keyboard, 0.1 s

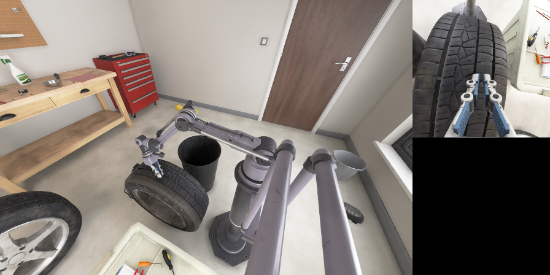R -286 716 502, 31 91 -29, -28 -20 -94, 8. Camera 1396, 0 64 76, 100 0 0

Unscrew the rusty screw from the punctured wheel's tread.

> a1 f1
